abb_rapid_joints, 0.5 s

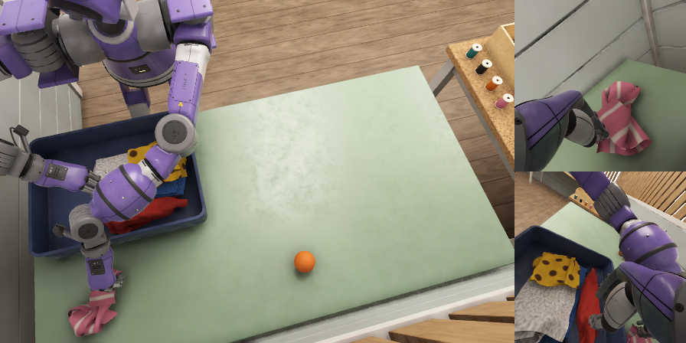R joints 130 80 -101 132 105 -54 -23, 374 -183 178, 0 1 -100, 34 94 1, 31, tips 15 24 124, 21 70 125, 4 70 125, -13 70 121. L joints 104 -15 -89 49 43 -66 65, 607 -189 63, 0 0 -100, -99 14 0, 0, tips 12 -47 123, 21 -45 124, 3 -51 126, -13 -47 122. Torso joints 405. Base. Camera 779 174 1040, -36 10 -93, 25 97 1
T_ROB_R: MoveAbsJ [130.1,80.2,-101.4,132.2,105.2,-53.7,-22.9], vmax, fine, tool0;
T_ROB_R: g_MoveTo 31.0;
T_ROB_R: Set_thumb [15.1,23.7,124.4];
T_ROB_R: Set_index [20.9,69.7,125.0];
T_ROB_R: Set_middle [4.2,69.7,125.2];
T_ROB_R: Set_ring [-12.8,69.8,121.3];
T_ROB_L: MoveAbsJ [103.9,-14.6,-89.3,49.1,43.3,-65.5,65.3], vmax, fine, tool0;
T_ROB_L: g_MoveTo 0.0;
T_ROB_L: Set_thumb [11.6,-46.9,122.8];
T_ROB_L: Set_index [20.9,-44.5,123.6];
T_ROB_L: Set_middle [3.4,-50.6,125.9];
T_ROB_L: Set_ring [-12.9,-46.7,122.0];
Set_torso [404.7];
Set_base [0.0,0.0,0.0];

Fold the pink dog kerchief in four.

T_ROB_R: MoveAbsJ [130.1,80.2,-101.5,132.2,105.2,-53.7,-22.9], vmax, fine, tool0;
T_ROB_R: Set_thumb [15.1,23.8,124.4];
T_ROB_R: Set_index [21.0,70.2,125.2];
T_ROB_R: Set_middle [3.9,70.2,125.5];
T_ROB_R: Set_ring [-13.0,69.7,121.3];
T_ROB_L: MoveAbsJ [105.2,-13.8,-88.2,50.9,44.0,-67.3,64.9], vmax, fine, tool0;
T_ROB_L: Set_thumb [18.3,-71.5,110.4];
T_ROB_L: Set_index [18.8,-30.7,117.0];
T_ROB_L: Set_middle [4.7,-40.7,120.5];
Set_base [-0.1,0.1,0.0];
